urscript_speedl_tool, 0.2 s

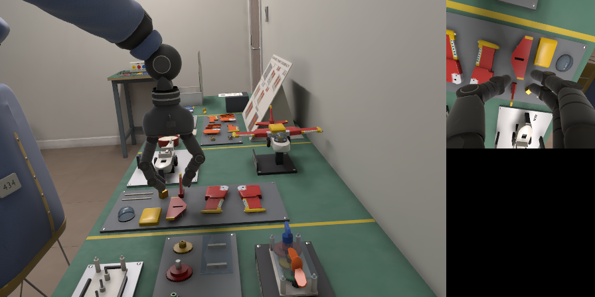R -134 333 796, -2 100 -1, -99 -2 -15, 36, tips 0 -30 177, 15 28 178, -15 28 178. Base. Camera 398, -2 32 95, 100 6 0

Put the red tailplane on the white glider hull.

speedl(in_tool([-0.001, -0.001, 0.038, 0.00, 0.00, 0.00]), a=5)
rq_move(195)
set_thumb([0.000, 0.000, 0.000])
set_index([0.000, 0.000, 0.000])
set_middle([0.000, 0.000, 0.000])
set_base([0.000, 0.000, 0.00])
